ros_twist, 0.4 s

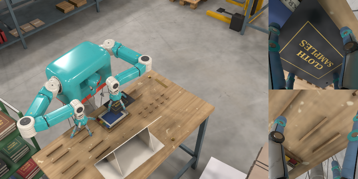R 299 -274 93, 2 0 -100, -100 4 -2, 126, tips 0 -73 123, 95 0 110, 0 72 124, -96 0 109. L 323 26 88, 0 9 -100, -100 10 1, 126, tips 0 72 123, 82 0 118, 0 -71 123, -76 0 121. Base. Camera 1271 -843 1494, -47 53 -71, 77 64 -4

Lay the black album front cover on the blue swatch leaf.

right_twist: {linear: {x: 0.000, y: 0.000, z: 0.000}, angular: {x: 0.00, y: 0.00, z: 0.00}}
right_gripper: {position: 0.126}
right_thumb: {thumb_x: 0.000, thumb_y: 0.000, thumb_z: 0.000}
right_index: {index_x: 0.000, index_y: 0.000, index_z: 0.000}
right_middle: {middle_x: 0.000, middle_y: 0.000, middle_z: 0.000}
right_ring: {ring_x: 0.000, ring_y: 0.000, ring_z: 0.000}
left_twist: {linear: {x: 0.010, y: -0.166, z: -0.014}, angular: {x: 0.01, y: 0.01, z: 0.03}}
left_gripper: {position: 0.116}
left_thumb: {thumb_x: 0.000, thumb_y: 0.000, thumb_z: 0.000}
left_index: {index_x: 0.000, index_y: 0.000, index_z: 0.000}
left_middle: {middle_x: 0.000, middle_y: 0.000, middle_z: 0.000}
left_ring: {ring_x: 0.000, ring_y: 0.000, ring_z: 0.000}
cmd_vel: {linear: {x: 0.000, y: 0.000}, angular: {z: 0.000}}
